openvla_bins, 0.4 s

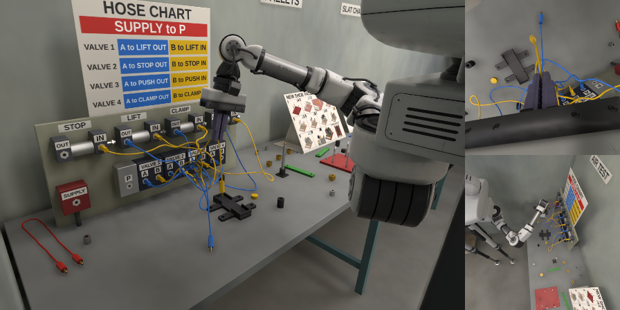R -40 -49 785, -17 96 24, -86 -3 -51, 3. Base. Camera 504, 2 -93 -36

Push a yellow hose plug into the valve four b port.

129 129 126 126 127 126 0 128 128 128
